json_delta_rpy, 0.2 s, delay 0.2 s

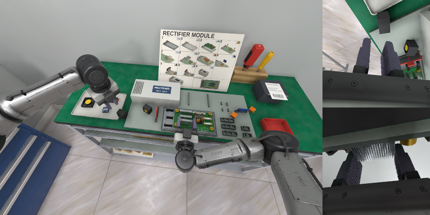R 481 -143 70, 97 -22 0, 22 97 0, 57. L 556 179 151, 0 0 -100, 64 -76 0, 21. Camera 230 -6 585, 55 -5 -84, -9 -100 0

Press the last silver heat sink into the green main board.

{"right": {"position": {"x": 0.0, "y": 0.3, "z": -1.6}, "rotation": {"roll": 0.0, "pitch": 0.2, "yaw": -0.2}, "grip": 0.50}}
